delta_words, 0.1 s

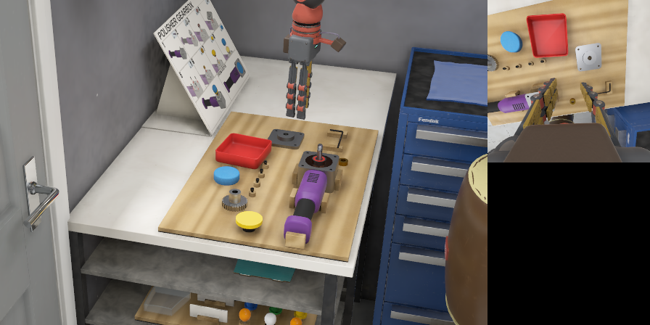R 154 791 1754, -1 100 1, 37 0 93, 52. Base. Camera 943, 1 48 88, 100 -2 0

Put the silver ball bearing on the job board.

R right 16 up 17 near 53 tipaway 0 B500500500
